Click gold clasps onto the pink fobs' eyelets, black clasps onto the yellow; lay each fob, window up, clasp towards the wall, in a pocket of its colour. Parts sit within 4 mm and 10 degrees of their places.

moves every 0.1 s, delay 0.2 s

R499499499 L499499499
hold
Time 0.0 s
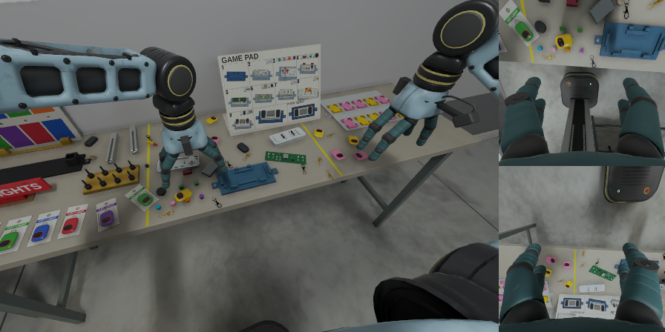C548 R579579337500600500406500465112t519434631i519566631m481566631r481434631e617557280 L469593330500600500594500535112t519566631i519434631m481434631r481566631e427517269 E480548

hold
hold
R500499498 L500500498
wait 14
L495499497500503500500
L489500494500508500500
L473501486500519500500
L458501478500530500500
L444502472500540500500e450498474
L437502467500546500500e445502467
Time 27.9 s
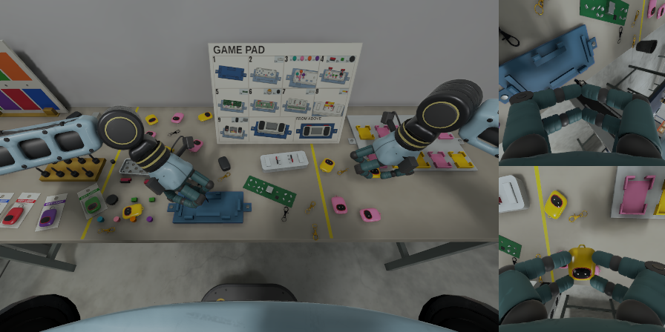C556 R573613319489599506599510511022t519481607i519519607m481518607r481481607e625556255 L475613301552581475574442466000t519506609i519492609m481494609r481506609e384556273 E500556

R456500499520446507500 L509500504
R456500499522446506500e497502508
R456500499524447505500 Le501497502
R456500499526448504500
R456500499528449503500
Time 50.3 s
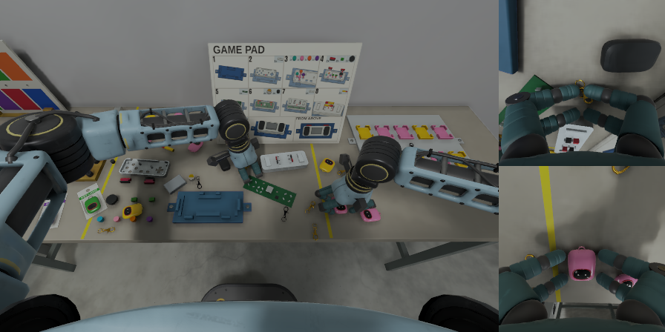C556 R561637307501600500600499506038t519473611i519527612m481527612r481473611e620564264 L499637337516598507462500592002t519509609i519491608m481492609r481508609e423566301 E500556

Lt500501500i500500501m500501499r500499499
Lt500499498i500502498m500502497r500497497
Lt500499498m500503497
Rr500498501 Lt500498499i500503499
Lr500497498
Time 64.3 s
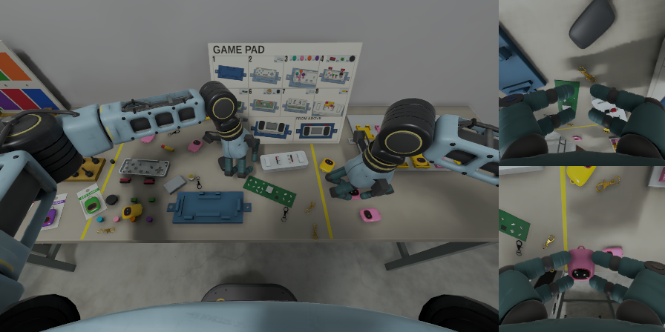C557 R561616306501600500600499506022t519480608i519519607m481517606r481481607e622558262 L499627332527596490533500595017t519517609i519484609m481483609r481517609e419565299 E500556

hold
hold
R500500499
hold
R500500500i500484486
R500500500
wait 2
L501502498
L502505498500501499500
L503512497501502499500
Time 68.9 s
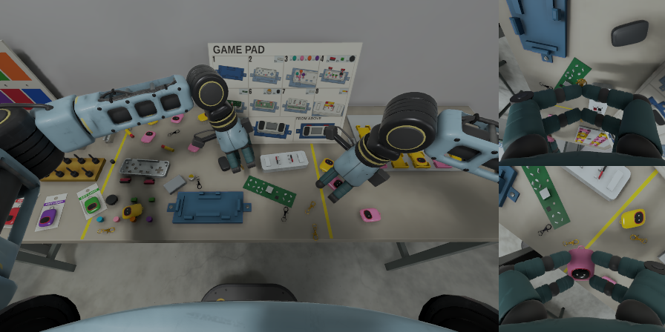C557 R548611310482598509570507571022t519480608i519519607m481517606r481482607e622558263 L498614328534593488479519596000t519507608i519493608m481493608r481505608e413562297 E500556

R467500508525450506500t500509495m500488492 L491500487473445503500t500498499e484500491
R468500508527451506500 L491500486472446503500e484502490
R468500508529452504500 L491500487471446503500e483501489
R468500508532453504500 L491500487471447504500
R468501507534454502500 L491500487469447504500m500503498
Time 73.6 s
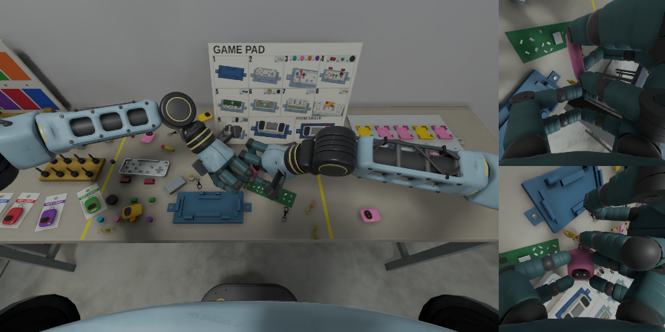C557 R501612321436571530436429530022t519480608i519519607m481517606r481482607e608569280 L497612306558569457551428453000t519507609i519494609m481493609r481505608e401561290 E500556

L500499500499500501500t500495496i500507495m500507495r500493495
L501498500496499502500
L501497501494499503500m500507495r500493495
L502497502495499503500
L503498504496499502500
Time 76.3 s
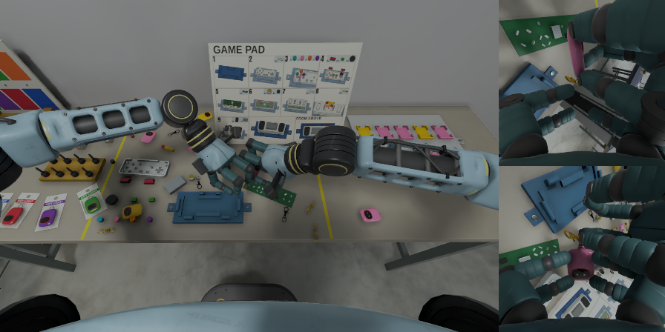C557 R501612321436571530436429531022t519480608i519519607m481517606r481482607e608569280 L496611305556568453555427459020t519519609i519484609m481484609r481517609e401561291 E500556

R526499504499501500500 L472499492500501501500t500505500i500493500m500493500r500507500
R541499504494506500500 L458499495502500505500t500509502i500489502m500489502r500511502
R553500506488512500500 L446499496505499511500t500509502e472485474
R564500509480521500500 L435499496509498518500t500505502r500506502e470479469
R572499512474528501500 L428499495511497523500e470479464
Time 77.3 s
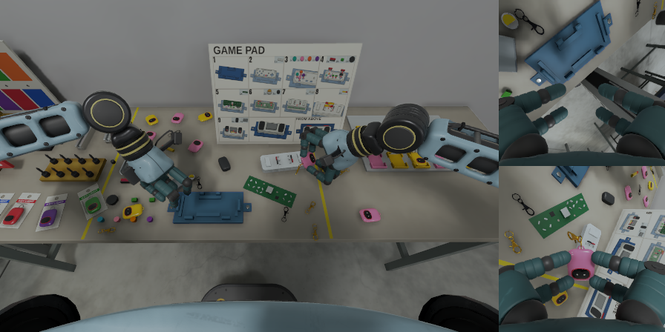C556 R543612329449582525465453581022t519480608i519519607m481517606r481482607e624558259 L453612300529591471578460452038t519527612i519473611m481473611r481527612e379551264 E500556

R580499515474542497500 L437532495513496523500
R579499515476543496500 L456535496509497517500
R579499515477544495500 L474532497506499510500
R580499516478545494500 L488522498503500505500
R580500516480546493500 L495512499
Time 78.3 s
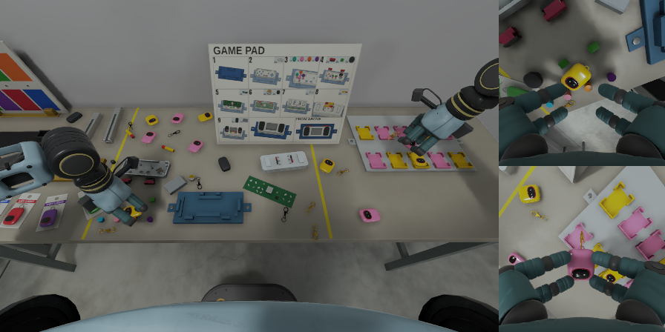C556 R611612342481598508577509563022t519480608i519519607m481517606r481482607e622556262 L424627299496600492588499453038t519527612i519473611m481473611r481527612e374554250 E500556

R571502513491542489500
R555506509494533490500
R536509506497523492500
R519509503
R508506501
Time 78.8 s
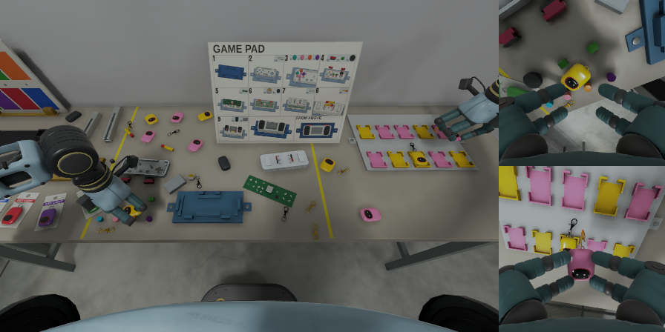C557 R639612348495600501599505512022t519480608i519519607m481517606r481482607e615555275 L424626299496600492588499453038t519527612i519473611m481473611r481527612e374553250 E500556

R502503500500502498500
R500501499
hold
hold
hold
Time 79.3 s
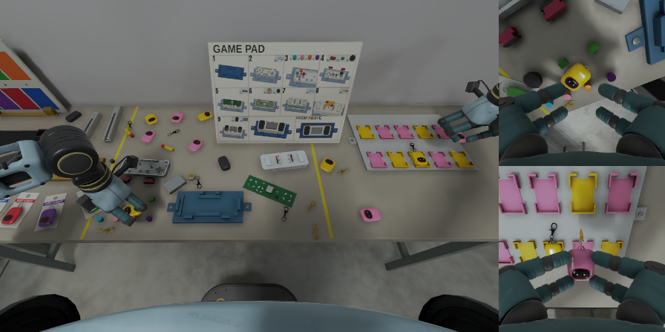C557 R644615349500600500600500500022t519480608i519519607m481517606r481482607e612556279 L424626299496600492588499453038t519527612i519473611m481473611r481527612e374553250 E500556

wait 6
R500501498
R500505498
R501514498500499500500
R501523499
R501527498
R500526497500499500500
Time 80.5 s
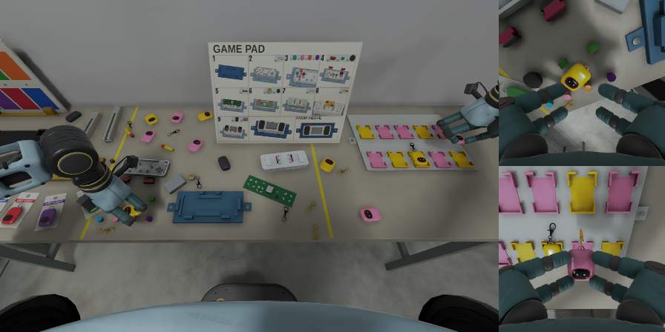C556 R645617348500600500600500501022t519480608i519519607m481517606r481482607e612557279 L424626299496600492588499453038t519527612i519473611m481473611r481527612e374553250 E500556

R500520493
R500515490
R500511487
R500510485
R500510488
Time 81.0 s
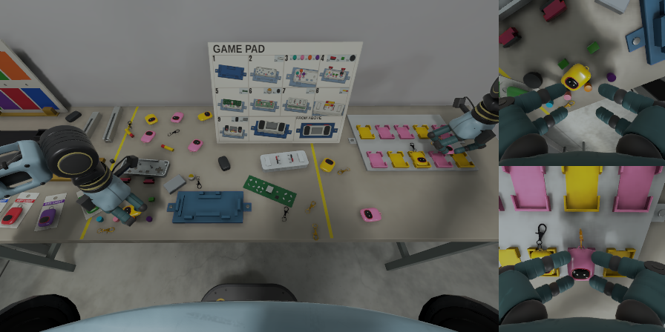C557 R645628346500600500600500502022t519480608i519519607m481517606r481482607e613561277 L424626299496600492588499453038t519527612i519473611m481473611r481527612e374553250 E500556

R499512492
R499509496
R499507497
R500504498t500509494i500484484m500489494
hold
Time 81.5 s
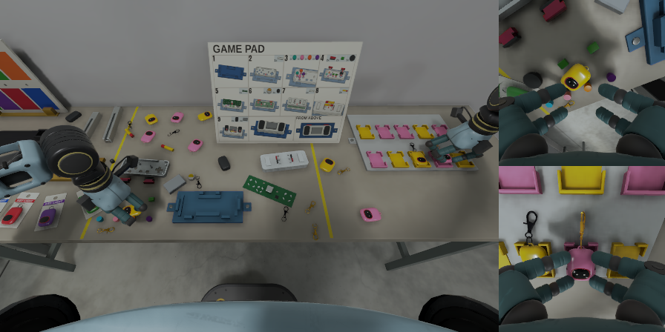C557 R645632343500600500600500502022t519480608i519519607m481517606r481482607e615562274 L424626299496600492588499453038t519527612i519473611m481473611r481527612e374553250 E500556

hold
R499500499
hold
hold
hold
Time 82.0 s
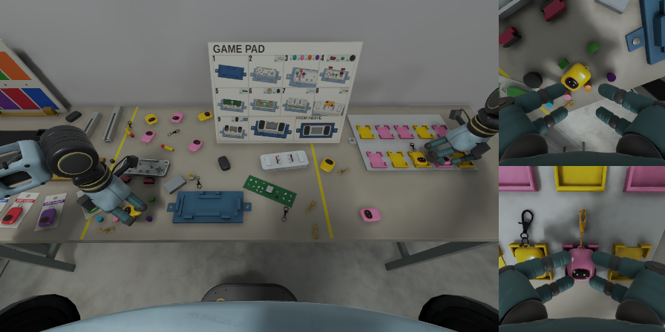C557 R645634343500600500600500502022t519480608i519519607m481517606r481482607e615563274 L424626299496600492588499453038t519527612i519473611m481473611r481527612e374553250 E500556

R500498499t500509495i500485487m500490495r500512492 L502500504503500499500
Rt500504498i500492495m500495498r500506497 L505500509505500498500
R499497499t500499500i500501500m500501500r500499500 L509500518510500495500
R499497499t500497500i500503500m500503500r500497500 L512500523513500494500
R499496499t500496501i500504500m500504500r500496500 L511500520511500494500e500498503
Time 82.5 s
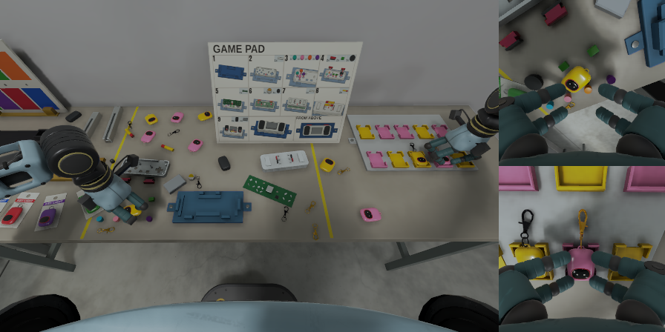C556 R645633343500600500600500502022t519480608i519519607m481517606r481482607e615563274 L425626300497600494588500453038t519527612i519473611m481473611r481527612e374553250 E500556

R500494499t500496502i500505502m500506502r500495502 L507500512507500496500e501498503
R499485499t500497502i500504503m500506503r500495503 L503499506e500497502
R497475498500498500500i500503503
R488467495501492499500i500502502m500503502
R475466490501484499500t500504500i500495500m500495500r500505500
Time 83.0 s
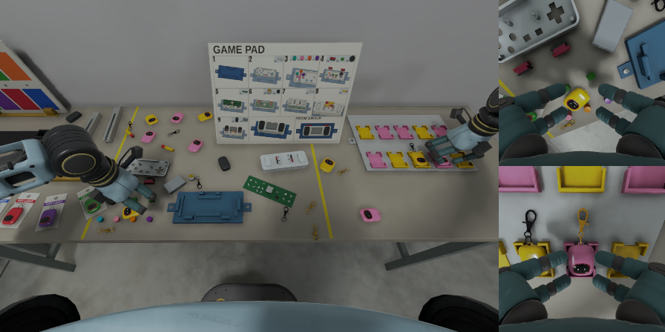C557 R645632343500600500600500502032t519475609i519523608m481523608r481477609e615562274 L429627308504600507588500453038t519527612i519473611m481473611r481527612e374553251 E500556

R457472484503471499500t500504499i500496499m500495499r500504499
R440482478503460498500t500504499i500495499m500496499r500504499
R428491474504452497500t500506500i500495500m500495500r500506500
R423496472503449497500t500502499i500497499m500498499r500503499
R421499471503448496500t500506497i500491495m500491495r500509495
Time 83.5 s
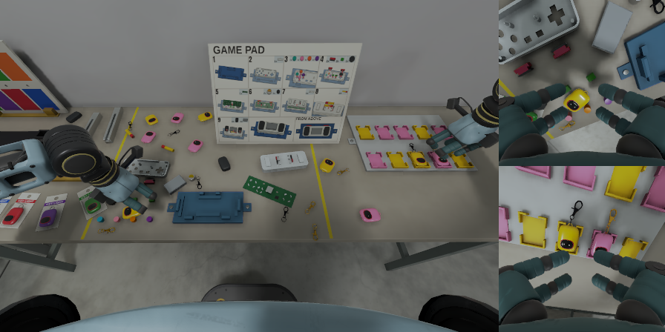C556 R633620339502600503595497531026t519478609i519521609m481521609r481479609e623557261 L429627308504600507588500453038t519527612i519473611m481473611r481527612e374553251 E500556

R420500471503447496500t500503498i500496498m500496498r500504498 L500500499
R420500471502447495500t500506497i500491495m500491495r500509495
R420500471502447494500t500500501i500499501m500499501r500501501
R421500471502447493500t500498502i500503503m500503503r500497503e497503511
R421500472502447492500e494504520
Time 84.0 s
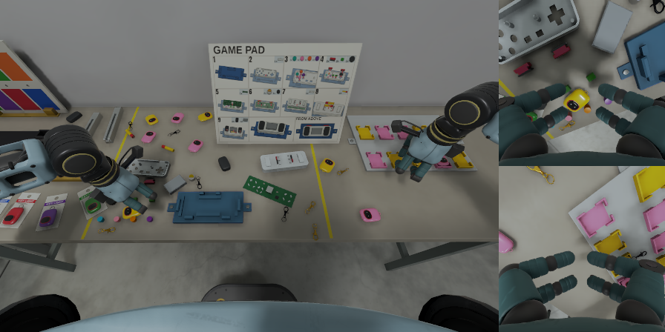C556 R597619327505599512540487591010t519486606i519512605m481512605r481488606e626555252 L429627308504600507588500453038t519527612i519473611m481473611r481527612e374553252 E500556

R421500472502448491500
R421501472501448490500i500502501
R421500472501448490500
R422500472501448489500e469513555
R422501472501449488500
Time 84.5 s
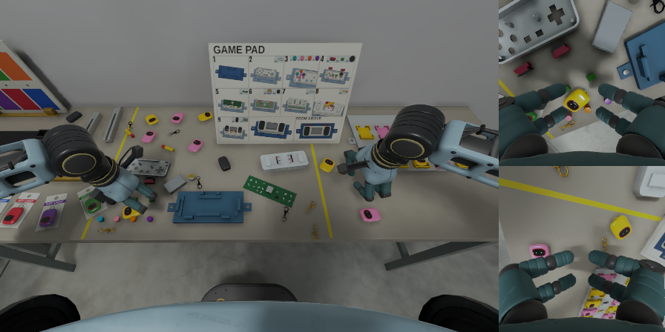C556 R567619317507598519471484594016t519483609i519516609m481516609r481484609e623557260 L429627308504600507588500453038t519527612i519473611m481473611r481527612e374553252 E500556

R425503472501450487500
R433509475501456488500
R445515479501464490500
R464518486500476494500
R481517492500487497500
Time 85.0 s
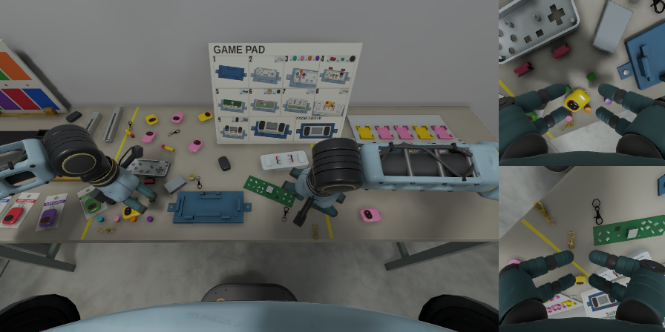C556 R535620306509596526413495549017t519483609i519516609m481516609r481484609e606564285 L429627308504600507588500453038t519527612i519473611m481473611r481527612e375553251 E500556

R493512496
hold
hold
hold
hold
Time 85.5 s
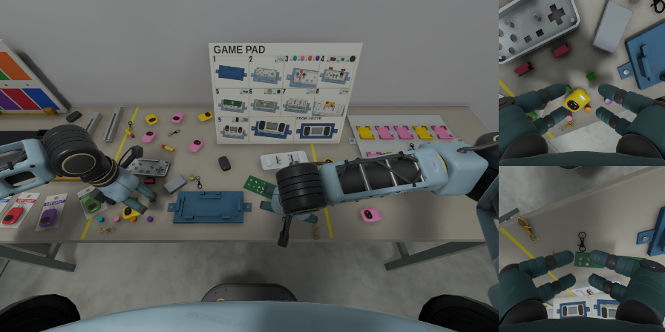C556 R525626302509595528404500529017t519483609i519516609m481516609r481484609e596568291 L429627308504600507588500453038t519527612i519473611m481473611r481527612e375553251 E500556

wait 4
R502500500 L501499499
hold
hold
L501499499
R501500499
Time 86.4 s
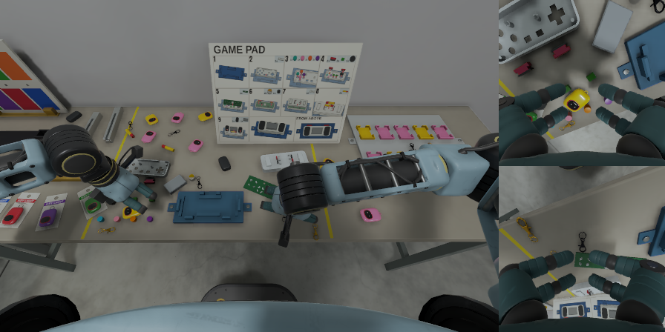C556 R525627303509596528404500529017t519483609i519516609m481516609r481484609e596568291 L429627308504600507588500453038t519527612i519473611m481473611r481527612e375553251 E500556

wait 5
L500500499t500491498i500510498m500510498r500491498
L499502499501500500500
L497505499t500492498r500491498
L496508498t500498498i500502498m500502498r500497498
L496511499t500496498i500504497m500504497r500495497
L496513499t500498499i500502499m500502499r500498499
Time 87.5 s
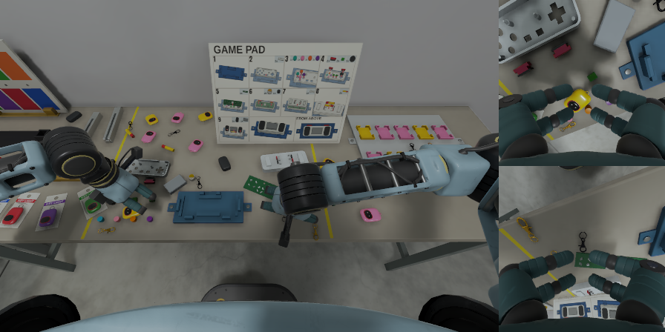C556 R525627303509596528404500529017t519483609i519516609m481516609r481484609e596568291 L428628308504600508588500453020t519518609i519482609m481482609r481518610e374554251 E500556

L498514499t500497499i500505498m500505498r500495498
L499513499t500496498i500507497m500507497r500493497
L500511499t500501501i500499501m500499501r500501501
L501508499i500497502
L501505499
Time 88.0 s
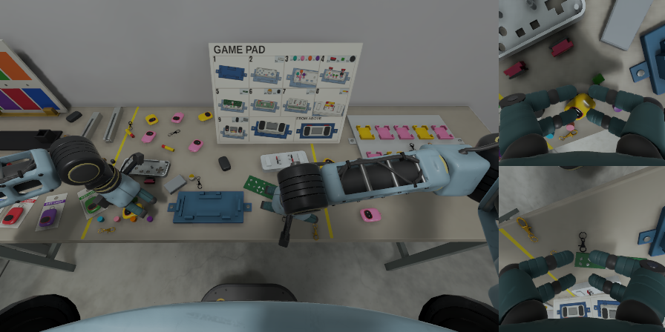C556 R525627303509596528404500529017t519483609i519516609m481516609r481484609e597568291 L427633308504600508588500453011t519514607i519488606m481487607r481513607e375554251 E500556

hold
L501502500m500497502
L502501500500501500500m500497503
L504501501500502500500r500502502
L504501501501503500500m500497504r500502502
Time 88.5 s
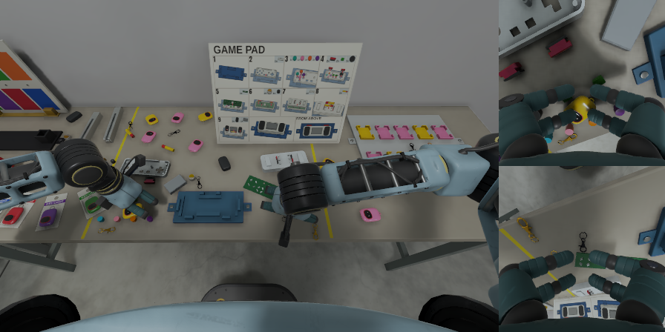C556 R525627303509596528404500529017t519483609i519516609m481516609r481484609e596568291 L427635308504600508588500453017t519517609i519484609m481485607r481515608e375555252 E500556

L503500501m500497504r500502502
L502497500
L501488499m500497504
L500477499500502500500t500506500i500494500m500490503r500506500
L499466497500508501500t500510503i500489503m500488503r500510502
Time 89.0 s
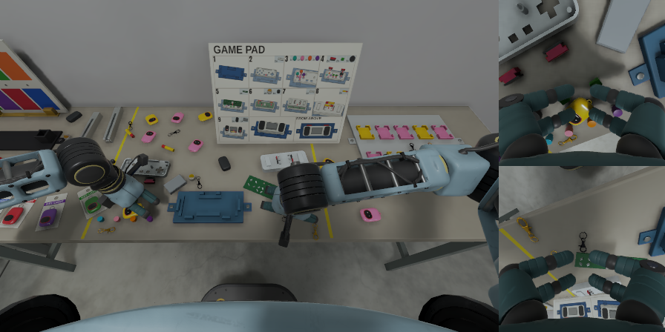C556 R525627303509596528404500529017t519483609i519516609m481516609r481484609e596568291 L428634309504600508587501450017t519517609i519484609m481483609r481517610e375555253 E500556

L498462495499517502500m500491501
L496468492498531504500m500496500
L493479490497543505500t500502500
L492495490496548505500
L493509490496546504500
